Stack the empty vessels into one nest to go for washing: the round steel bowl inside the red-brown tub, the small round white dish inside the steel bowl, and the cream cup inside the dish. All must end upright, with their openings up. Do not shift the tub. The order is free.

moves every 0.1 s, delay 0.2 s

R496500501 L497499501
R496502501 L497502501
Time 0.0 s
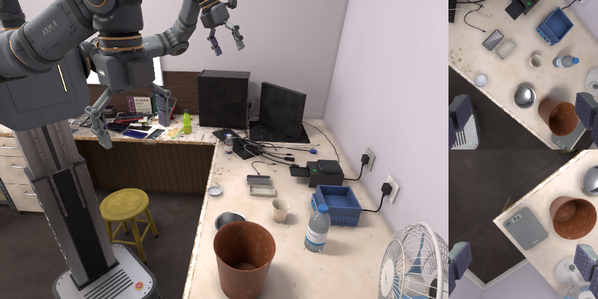C530 R460556352500600500568500573106e387526378 L504541477541591499561471426106e448540532

R496508501e500508500 L498508501e500509500
R495517501e501520500 L498517501e501518499
R496526501e502533499 L498526501e501525499
R496532500e502538499 L498532500e502530499
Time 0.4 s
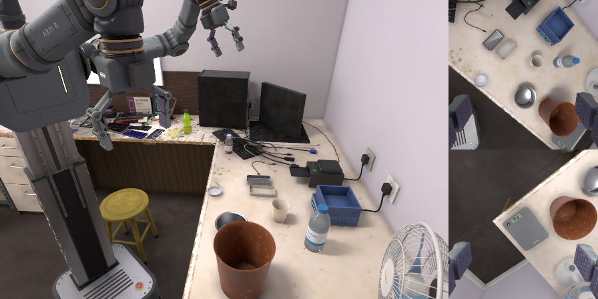C530 R460557352500600500568500573106e387526378 L504542477541591499561471426106e448541532

R496533500e502537499 L498533501e501530499
R496531501e501532500 L497531501e501530499
R496528501e500527500 L496528502e501529499
R495526502e500526500 L496527502e501529499
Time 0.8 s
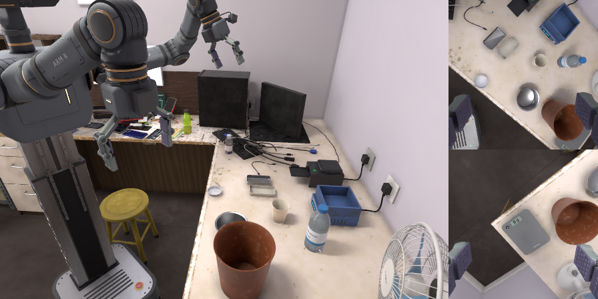C530 R460568352499600500568500573106e388539377 L505553477541591499562472426106e448550532

R495522501e498517501 L497523502e500527500
R496515501e497508501 L497516502e499520501
hold
hold
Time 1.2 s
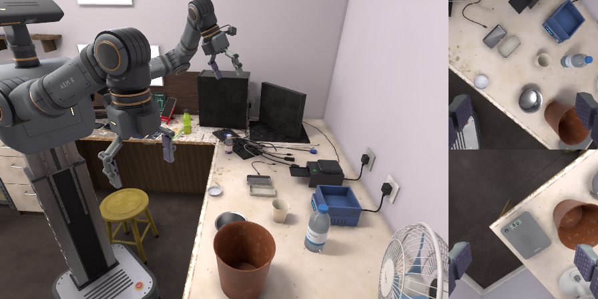C530 R460577352499600500568500573106e388548377 L504562477541591499561472426106e448560532

hold
hold
hold
hold
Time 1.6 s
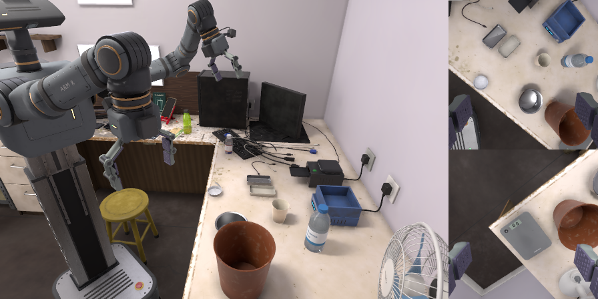C530 R460578353500600500568500573106e387548378 L504563477541591499561471426106e448562532

L499501499
L502506495501503499500
L508517487503507498500e508514492
L514531477506513496500e513526486
R496500500e500505500 L520546465508518495500
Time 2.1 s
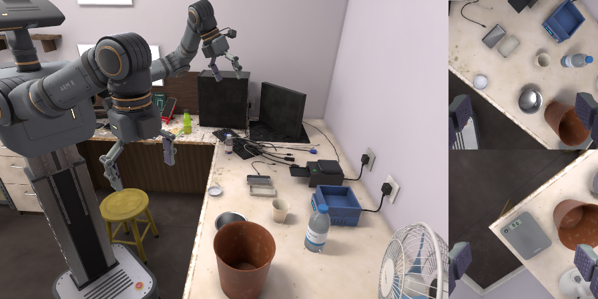C530 R460578352500600500568500573106e387548378 L505564477541591498561471426106e448562532

Re501506499 L521560456509523493500e515548475
L519570449510527492500e511558473
L512577446511530490500
L504580446510531489500
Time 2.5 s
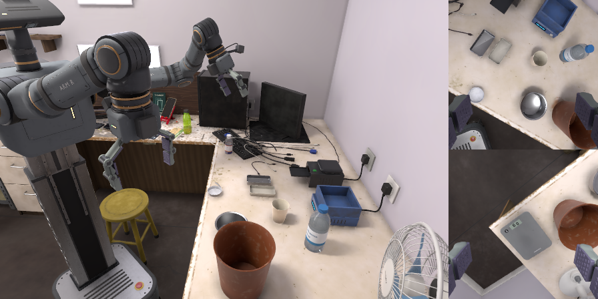C530 R460578352500600500568500573106e387548378 L511578466545589498544476414106e453574526

L495578449510530489500
L488574454509527489500
L482565461509524489500
L480555469508520489500
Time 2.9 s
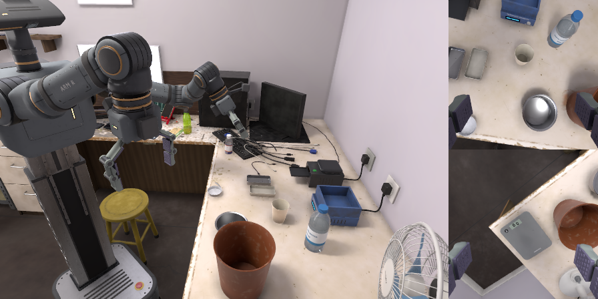C530 R460578352500600500568500573106e387548378 L515606448553584491508485401106e453596516

L480543477506516491500
L483531485505512493500
L487520492503508496500
L492510496502504498500
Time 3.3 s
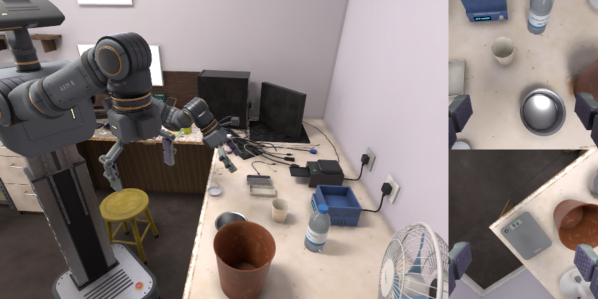C530 R460578352499600500568500573106e387548378 L510627436560579485481496402106e441618509

hold
hold
hold
hold
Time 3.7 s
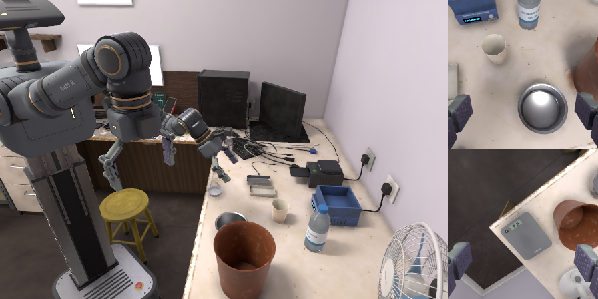C530 R460578352499600500568500573106e387548378 L507632433562577484474500403106e436623507

L499498501
L499501500500500500460
L498510497500500500460
L497522493500500502460
L495536489501500504460
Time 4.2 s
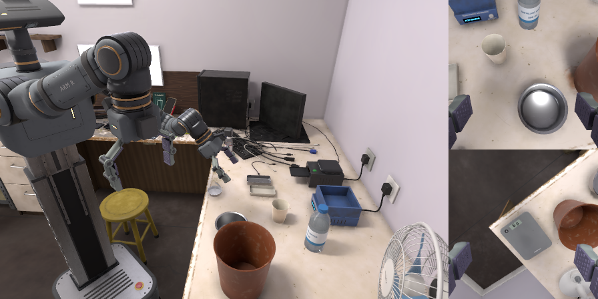C530 R460578352500600500568500573106e387548378 L507633433562577484474500403105e436623507

L494546486502500507460
L494553484503500508470
L494555484503500509500
L494554485502500509500
